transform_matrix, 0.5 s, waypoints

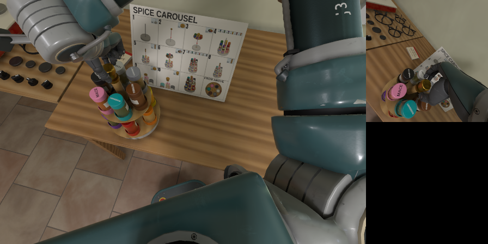R 459 76 296, 0 1 -100, 98 -20 0, 41, tips 15 19 125, 24 74 125, 6 75 125, -10 40 64, -21 39 59. Base. Head -17 66. Camera 111 -19 643, 39 -12 -91, -30 -95 0
matrix: 0.197 0.980 0.000 0.459 0.980 -0.197 0.010 0.076 0.010 -0.002 -1.000 0.296; gripper: 0.041; thumb: 0.015 0.019 0.125; index: 0.024 0.074 0.125; middle: 0.006 0.075 0.125; ring: -0.010 0.040 0.064; little: -0.021 0.039 0.059
base: 0.000 0.000 0.000
head: -0.302 1.149

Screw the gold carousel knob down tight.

matrix: -0.398 0.917 0.004 0.460 0.917 0.398 0.006 0.074 0.004 0.006 -1.000 0.295; gripper: 0.024; thumb: 0.015 0.029 0.125; index: 0.024 0.067 0.125; middle: 0.006 0.065 0.125; ring: -0.010 0.041 0.067; little: -0.021 0.039 0.060
head: -0.299 1.149
